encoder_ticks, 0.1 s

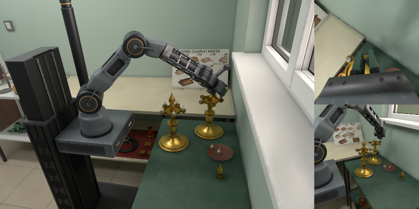R joints -20 39 86 63 22 101, 644 280 257, 51 53 -68, 72 -69 0, 14. Torso joints 486. Base. Camera 579 -804 757, -22 85 -47, 97 22 -6
1818,2493,3031,2762,2293,3196,14,486,0,0,2048

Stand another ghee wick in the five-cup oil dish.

1819,2496,3031,2775,2293,3181,10,486,0,0,2048
